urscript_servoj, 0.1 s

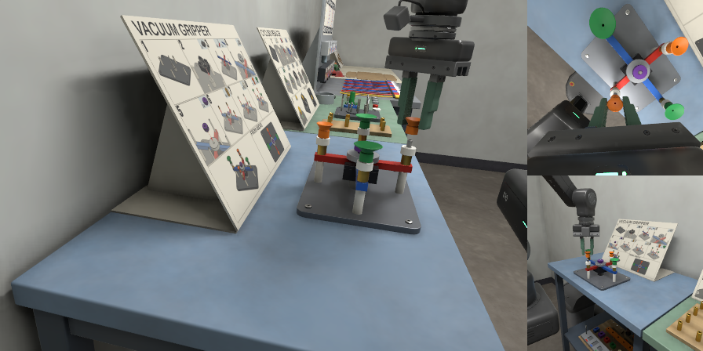R joints -24 17 114 0 49 -33, 374 70 138, 0 0 -100, 84 -55 0, 27. Torso joints 469. Camera 426 703 257, 27 -89 -36, -95 -31 5
servoj([-0.4226, 0.2894, 1.9954, -0.0004, 0.8564, -0.5715])
rq_move(193)
set_torso([0.469])

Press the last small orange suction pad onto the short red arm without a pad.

servoj([-0.4225, 0.2908, 1.9980, 0.0005, 0.8512, -0.5719])
rq_move(205)
